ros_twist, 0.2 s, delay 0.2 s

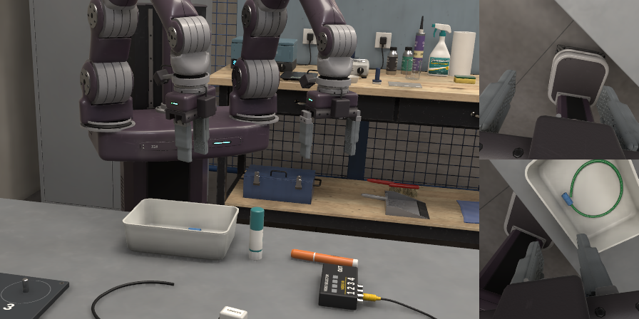R 412 -79 174, -8 7 -99, 58 -81 -10, 40. L 428 208 162, 0 0 -100, 0 -100 0, 94. Base. Camera 1498 -400 491, -90 35 -28, 35 94 3

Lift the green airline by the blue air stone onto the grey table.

right_twist: {linear: {x: 0.055, y: -0.005, z: -0.071}, angular: {x: 0.13, y: 0.02, z: 0.64}}
right_gripper: {position: 0.024}
left_twist: {linear: {x: 0.000, y: 0.000, z: 0.000}, angular: {x: 0.00, y: 0.00, z: 0.00}}
left_gripper: {position: 0.094}
cmd_vel: {linear: {x: 0.000, y: 0.000}, angular: {z: 0.00}}
